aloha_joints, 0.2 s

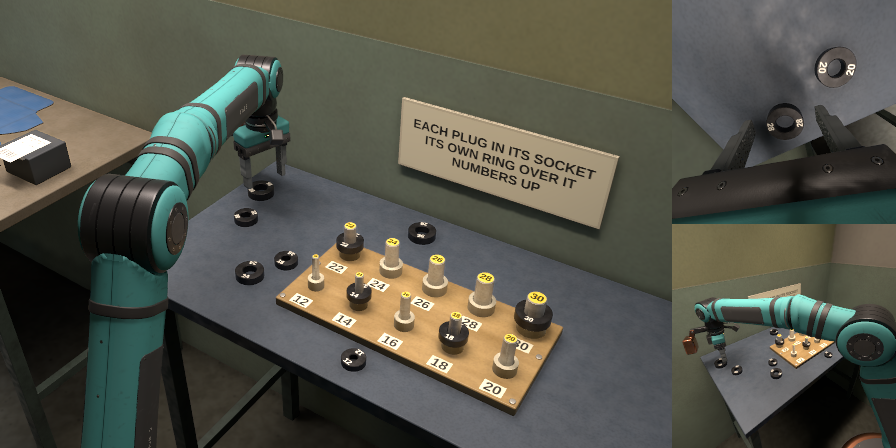R joints -19 23 75 0 82 -51, 844 264 42, 0 0 -100, -94 35 0, 75. Camera -194 -516 830, 71 41 -58, 50 -86 0
[-0.326, 0.402, 1.305, -0.003, 1.433, -0.891, 0.68]

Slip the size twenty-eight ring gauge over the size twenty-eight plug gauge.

[-0.345, 0.440, 1.274, 0.003, 1.422, -0.821, 0.68]
